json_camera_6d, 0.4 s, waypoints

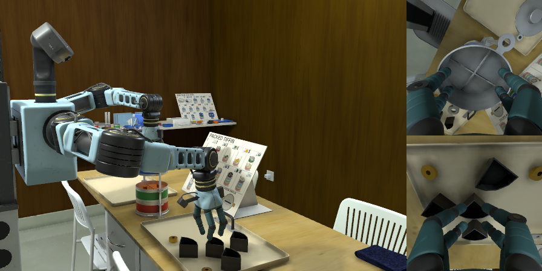R 23 278 1088, 11 97 22, -49 -14 86, 24, tips 19 -20 131, 19 20 131, -19 21 131, -19 -20 131. L -198 96 1429, -1 99 15, 44 -13 89, 78, tips 19 48 131, 19 -46 132, -19 -47 131, -19 47 131. Base. Camera 524, 1 -99 -16
{"right": {"position": [0.023, 0.278, 1.088], "rotation": [-0.867, 0.206, -0.454, -0.485, -0.143, 0.863], "gripper": 0.024, "thumb": [0.019, -0.020, 0.131], "index": [0.019, 0.020, 0.131], "middle": [-0.019, 0.021, 0.131], "ring": [-0.019, -0.020, 0.131]}, "left": {"position": [-0.198, 0.096, 1.429], "rotation": [-0.898, -0.077, 0.433, 0.440, -0.134, 0.888], "gripper": 0.078, "thumb": [0.019, 0.048, 0.131], "index": [0.019, -0.046, 0.132], "middle": [-0.019, -0.047, 0.131], "ring": [-0.019, 0.047, 0.131]}, "base": [0.000, 0.000, 0.000]}

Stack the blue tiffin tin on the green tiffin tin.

{"right": {"position": [0.023, 0.278, 1.087], "rotation": [-0.867, 0.206, -0.454, -0.485, -0.142, 0.863], "gripper": 0.024, "thumb": [0.019, -0.021, 0.131], "index": [0.019, 0.021, 0.132], "middle": [-0.019, 0.020, 0.131], "ring": [-0.019, -0.021, 0.131]}, "left": {"position": [-0.198, 0.104, 1.431], "rotation": [-0.898, -0.077, 0.433, 0.440, -0.134, 0.888], "gripper": 0.112, "thumb": [0.020, 0.072, 0.124], "index": [0.019, -0.086, 0.116], "middle": [-0.019, -0.084, 0.118], "ring": [-0.019, 0.083, 0.118]}, "base": [0.000, 0.000, 0.000]}
